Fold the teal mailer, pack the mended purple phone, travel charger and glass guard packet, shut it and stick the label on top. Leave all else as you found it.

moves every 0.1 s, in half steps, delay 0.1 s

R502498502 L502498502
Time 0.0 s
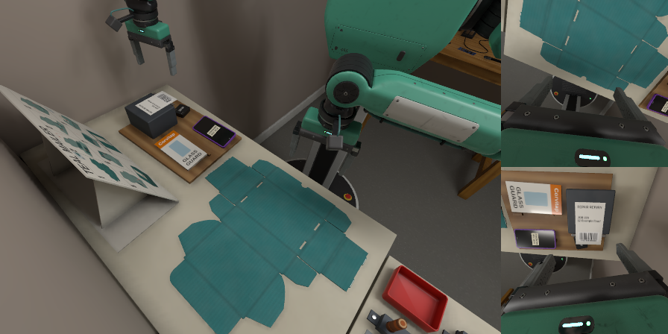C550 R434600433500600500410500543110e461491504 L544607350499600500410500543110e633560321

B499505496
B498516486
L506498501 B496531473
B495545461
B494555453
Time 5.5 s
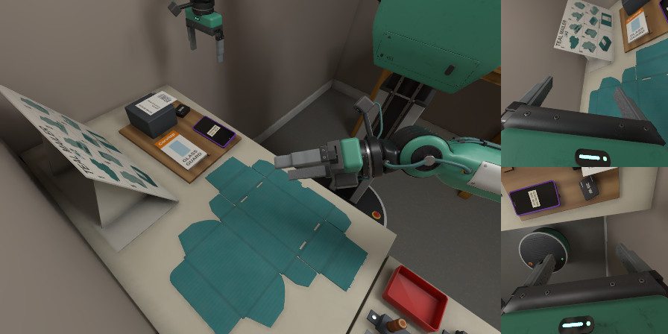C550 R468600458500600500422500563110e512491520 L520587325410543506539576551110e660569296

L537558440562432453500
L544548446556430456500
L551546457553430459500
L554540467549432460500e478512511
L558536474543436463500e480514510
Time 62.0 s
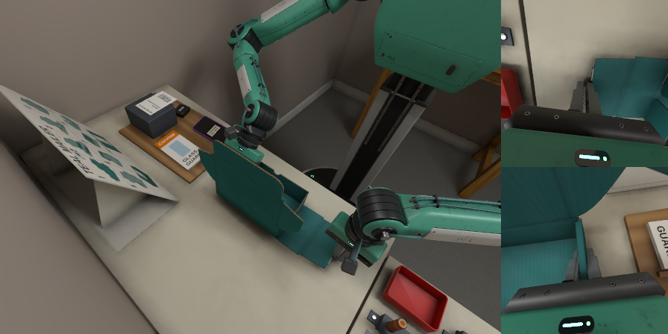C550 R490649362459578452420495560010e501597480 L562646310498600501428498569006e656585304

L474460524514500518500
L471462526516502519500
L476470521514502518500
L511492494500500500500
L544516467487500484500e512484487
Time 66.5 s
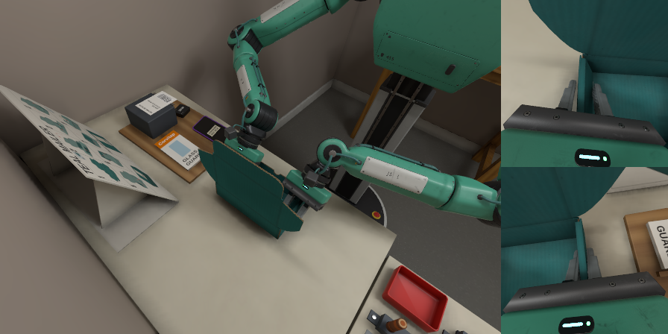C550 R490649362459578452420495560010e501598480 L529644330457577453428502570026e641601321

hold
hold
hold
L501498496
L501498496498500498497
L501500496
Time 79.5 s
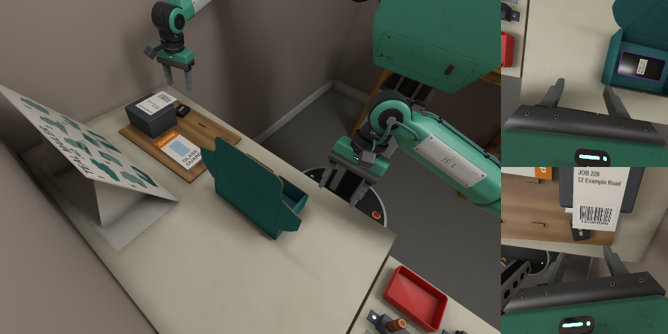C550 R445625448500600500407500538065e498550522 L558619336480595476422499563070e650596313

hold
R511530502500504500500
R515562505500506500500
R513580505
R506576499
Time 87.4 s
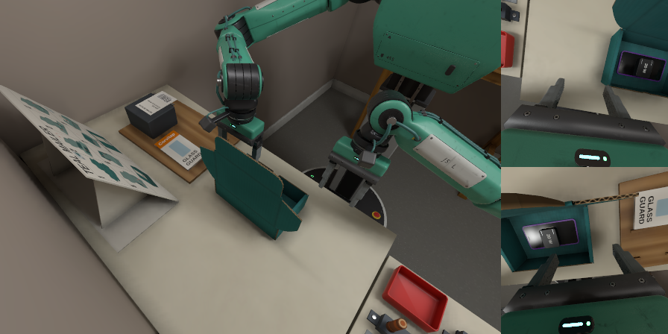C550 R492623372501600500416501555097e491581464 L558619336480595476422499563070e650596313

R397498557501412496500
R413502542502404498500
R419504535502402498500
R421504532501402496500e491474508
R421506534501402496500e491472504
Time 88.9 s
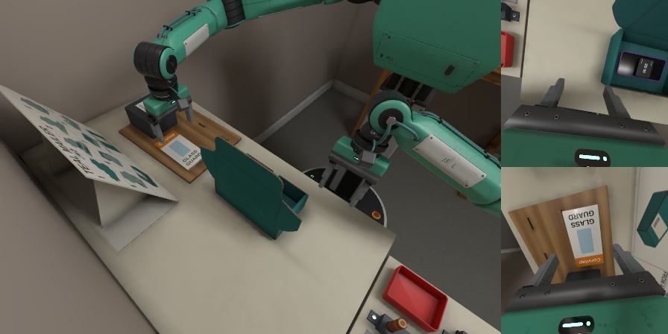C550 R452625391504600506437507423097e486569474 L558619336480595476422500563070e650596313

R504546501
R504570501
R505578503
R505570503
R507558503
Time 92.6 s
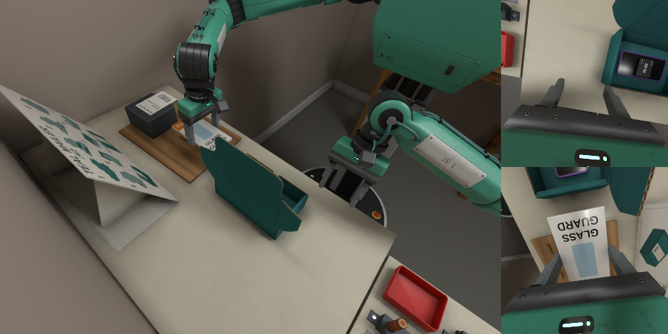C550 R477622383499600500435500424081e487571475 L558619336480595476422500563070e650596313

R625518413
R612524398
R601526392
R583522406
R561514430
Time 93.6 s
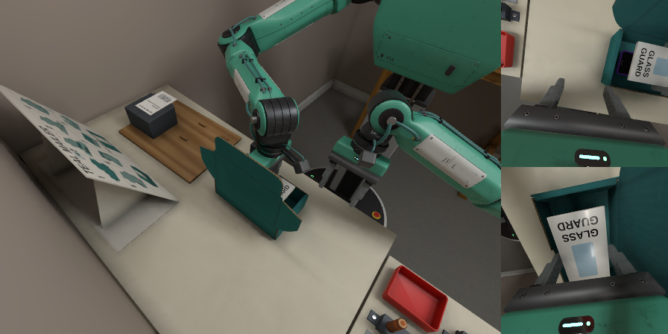C550 R516630350500600500435500424081e496583440 L558619336480595476422499563070e650596313

hold
R500518502
R501540504
R501552504
R500550502e508512498
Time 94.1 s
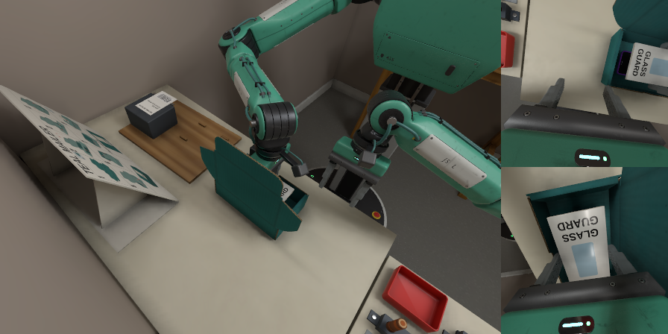C550 R515634350500600500435500424081e497585440 L558619336480595476422499563070e650596313

R502542500
R502530500
R502520502
R502510502500500500509
hold
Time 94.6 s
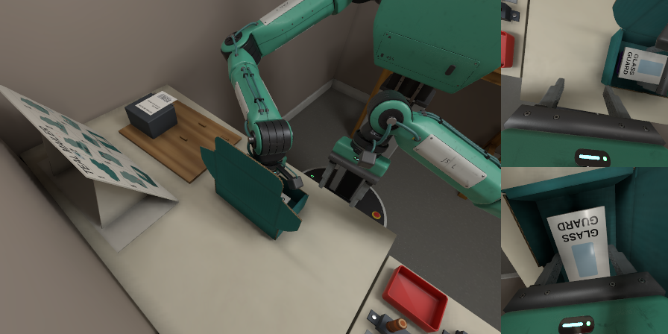C550 R515645350500600500435500424081e499588441 L558619336480595476422499563070e650596313

hold
hold
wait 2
R502460502 L478456492503500495500e468440472
R499424506500500500488 L454414483509502492500e441374449
R479418529497500496500 L436380474513502491500e430336447
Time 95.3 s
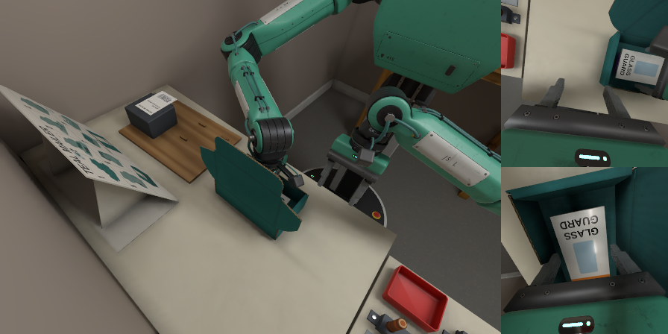C550 R515638350500600500435500424089e497585441 L553611334483596479423500563070e644584308

R458442555494500493471 L429376473514502491500e427348472
R441472581490500490500 L418374478514502489500e418362498
R433496591489500488490 L407388486514504489500e407384525
R441506579492500489500 L387426498516502489500e391414555
R457506560494500491500 L373464509518502488500
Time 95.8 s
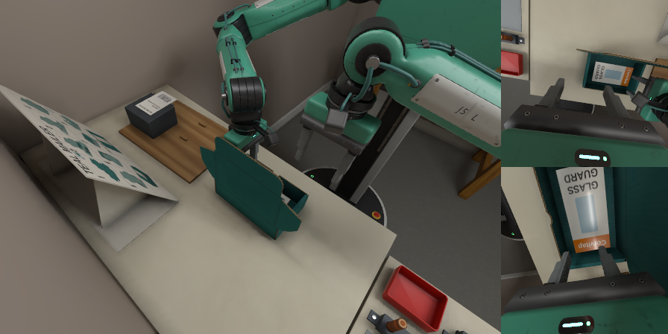C550 R502631367507600494435500424050e491581460 L533584329492599490424500565070e627555306

R478502531 L386492513514500489500
L413500512511500492500
L453504508
hold
hold
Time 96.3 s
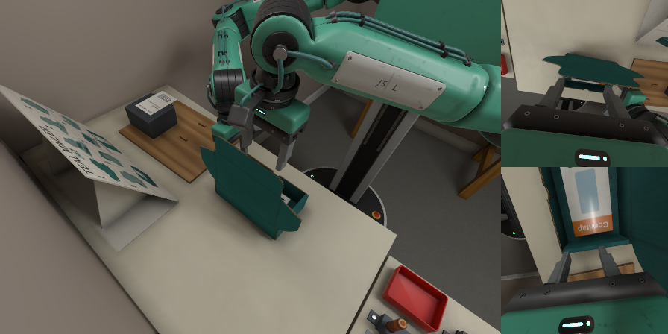C550 R497632373510599492435500424050e490579470 L510582332500600501424500565070e603544326

hold
L502500502
hold
hold
R502500502
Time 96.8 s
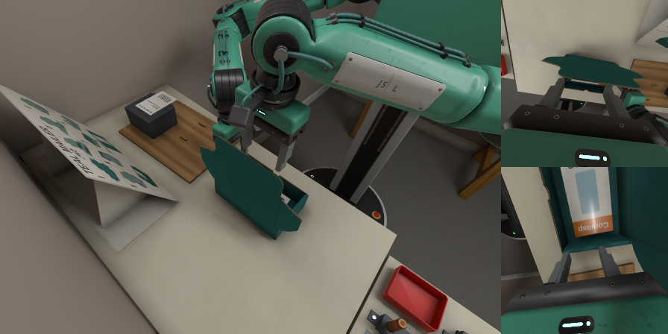C550 R497632373510599492435500424050e490579470 L510582332500600500424500565070e603545326

L506498499500500500500
hold
hold
hold
R504510499 L500512500
R504522499498500500500 L500526500
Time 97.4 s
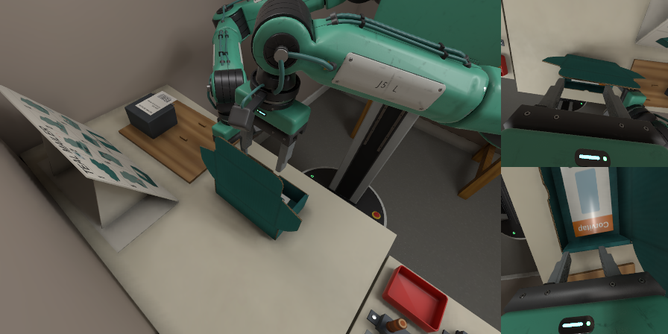C550 R497632373510599492435500424050e490580470 L510583332500600500424500565070e603545326

R504524499 L502534502
R502516502 L505528503
R504508501 L507516503
hold
hold
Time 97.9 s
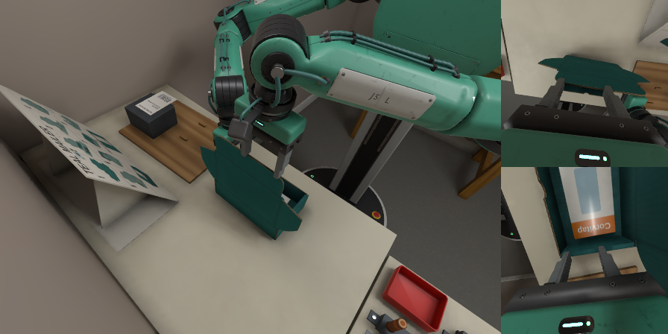C550 R498636373510599491435499424049e491581470 L510588332500600500424500565070e603548326

hold
L513508512
L523510524
L531518532497500505500e523520475
L534526536493500507500
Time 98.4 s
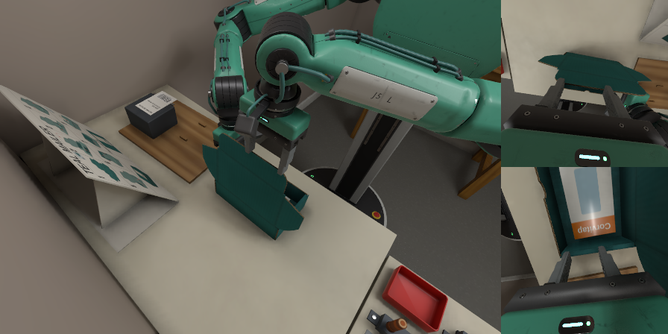C550 R498636373510599491435500424049e491581470 L513588335500600499424500565070e604549325

L532538536491500508500
L526548529492500510500
R502506500 L518564521486500513500
L513572514481500516500
L508564509476502521500
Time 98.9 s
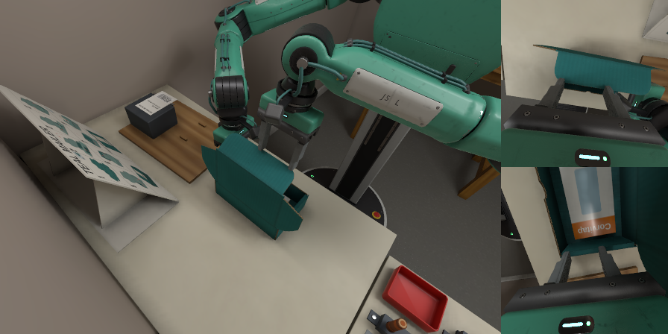C550 R498636373510599491435500424049e491581470 L519596343490599487424501565070e611555319

L505558503472502524500
L497554495469500529500
R500502502500500500497 L491548487465500529500
R491490506500500498500 L488538480465500529500e509514496
R481474508498502498500 L486530480470500524500e506510499
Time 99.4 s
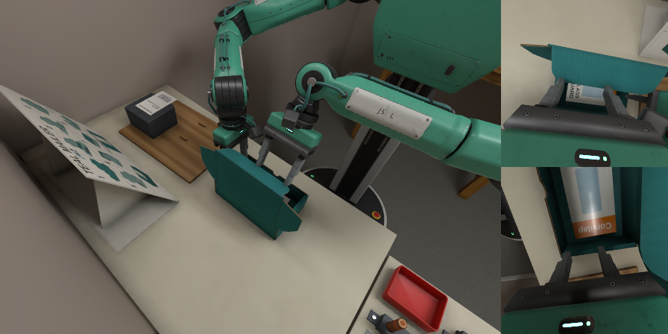C550 R497636373511599491435501424046e491581471 L518611341466585460424500565070e617564315

R474456511495502497500 L491518487483500516500
R474448513495500497495 L504506499
R472448514497500496500 L529496521502500498500
R471448510497500496497 L552486536507502493486
R471448508495500495500 L573464520513510485500e538482466
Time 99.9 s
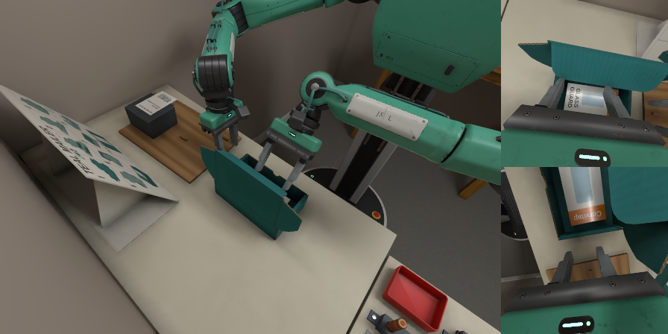C550 R490625376514598488435500424038e489577474 L520612343461580454424500565069e618565315

R472446504495500495497 L583444487518524478484e561464447
R472446502495500495500 L585444454516550470500e587454434
R471446498495500495497 L580462431512572469490e601458435
R473448497495500495500 L566474423509584472500
R472448493495498495500 L550480425506588478500
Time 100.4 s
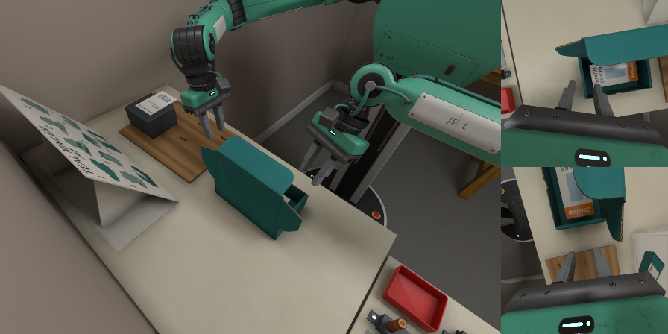C550 R482612376519597483434500424032e487572476 L539602334468592478456506590032e636557302

R469452488496500493500 L519488433505590487500
R471462477496500493500 L492498438505590493500
R474480462497500496500 L470504443505592497500
R480498453498500500497 L463508446506588499497
R487508456 L467508456504576501500
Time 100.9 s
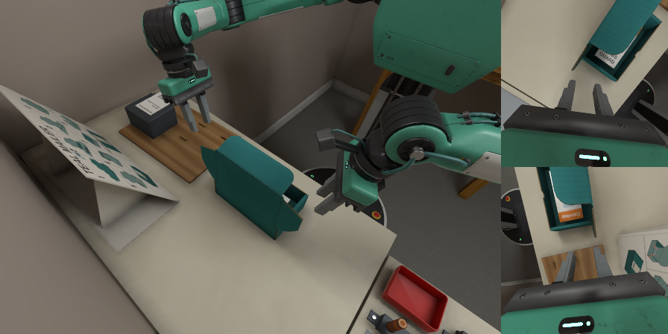C550 R474603370524595480435500424032e486569470 L539601318472596509535501593032e647554296

R491508467 L477504468503558504500
R499502484 L491500484501532504500
R504498497
L504498501498502500500
hold
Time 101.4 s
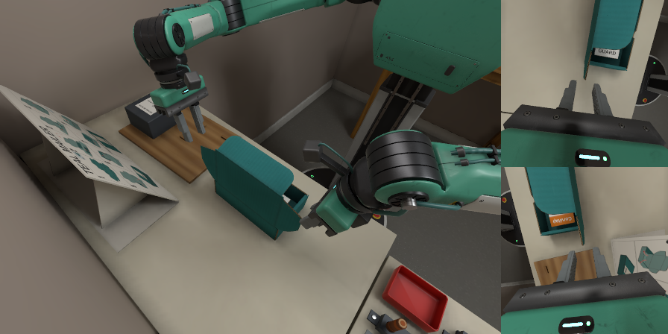C550 R472604364523595480435500424029e487569462 L534602312476595521565500576029e641556299

hold
hold
L502498502
Le494494501
R506496501
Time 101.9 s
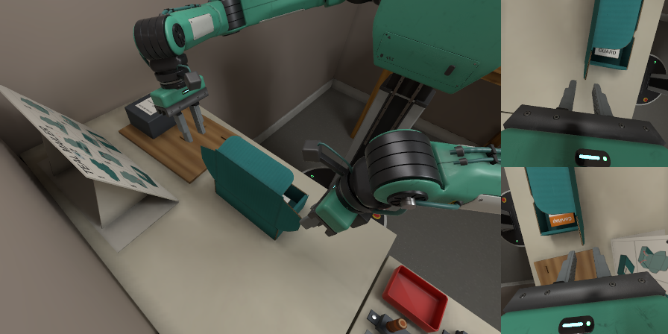C550 R472605364523595480435500424029e487569462 L534602312477595520565500576029e641556299

hold
hold
hold
R513528493 L499528506
R522558485e508520488 L496556511
R523568483 L493566514
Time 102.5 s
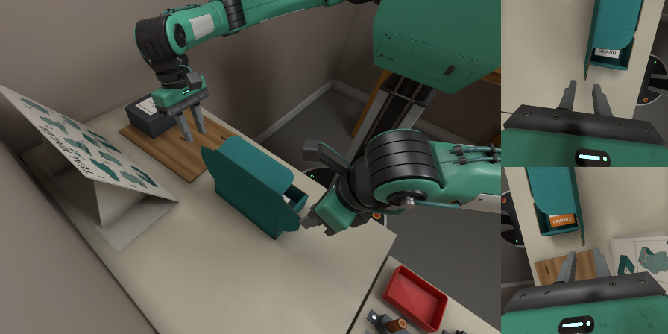C550 R474608363523595480435500424029e487572462 L534606313477595520565500576029e640558300

R516550489500500500470 L490552510500498500471
R514528497502508498500 L496528509502492500500
R511508502502518498500 L504508507502482498500
R514498507504538497500 L511496512504462497500
R521498512504558497500 L512496520503442495500e511494494
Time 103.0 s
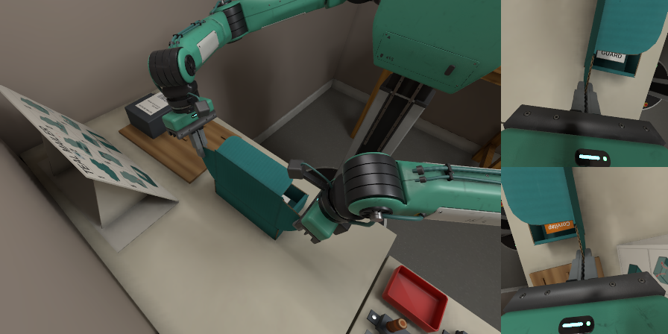C550 R476617361523595480430501428002e488574462 L532615315476595520561499580003e639562301

R529498514504578499500 L512496528501422496500
R538498515502590502500 L509496537500410498500
R543500510500598502500 L506496542498404498500
R544500505499598504500 L500496543498404500500
R545504501493596506500 L496500542495406505500
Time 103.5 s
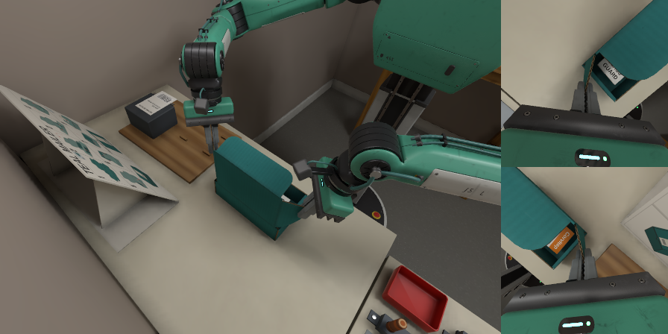C550 R483617364505596471401502489002e489577472 L534615322471596500495498600003e642561300

R545508499486592509500 L494506542490410512500e454508524
R545512499476582511500 L494510542486418519500e457518527
R541518502468570515500 L498514539479428529500e463528528
R533526510460546522500 L507522533471452537500
R527534515455526530500 L514530528463474540500
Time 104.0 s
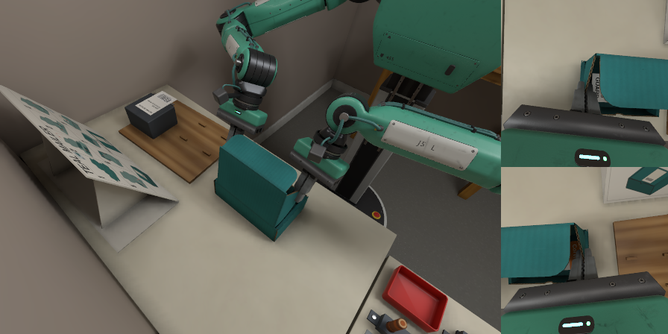C550 R493619364471589464421499561002e493585474 L532617332469589466427501569003e631564306

R522540518454512534500 L519536523457490539500
R516544519452506536500e539540570 L518540519455496540500e494542520
R511544516457502537500 L515540513457498537500e490540522
R509540513462502534500 L510536510460500533500e489540525
R506526507478502521500 L507522507476500521500
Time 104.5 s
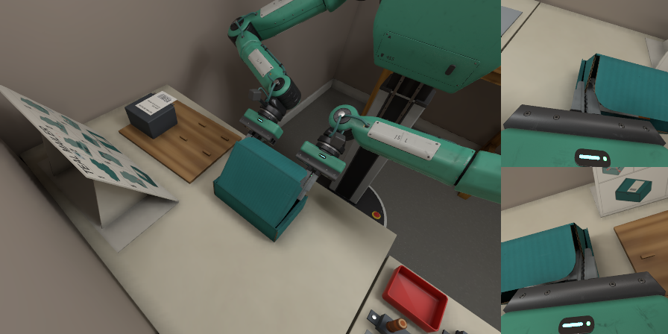C550 R499630368442550436427505569002e504598493 L536628338446551433421495561003e629577312

R503512505491500508500 L504506501491500508514
L502496500
L502496500500500500500
hold
L505496505
